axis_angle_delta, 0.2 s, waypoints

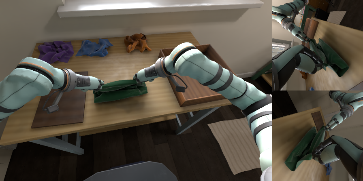R 490 -112 94, 41 1 -91, 4 100 3, 0, tips 13 35 103, 18 44 105, 3 45 104. L 483 73 93, 42 -1 -91, -3 100 -3, 0, tips 13 -35 103, 18 -46 105, 4 -45 104. Base. Camera 201 -16 488, 52 -14 -84, -18 -98 5

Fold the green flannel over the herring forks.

right position: -1.1 0.0 -0.7; rotation: 0.85 -0.10 0.51 0.1; thumb: 0.1 0.7 -0.2; index: -0.1 -0.6 -0.3; middle: 0.0 -0.1 0.0
left position: -1.1 0.0 -0.7; rotation: 0.17 -0.98 -0.08 0.2; gripper: 0.0; thumb: 0.1 -0.7 -0.2; index: -0.1 0.6 -0.2; middle: 0.0 0.2 -0.1
base: 0.0 0.0 0.0
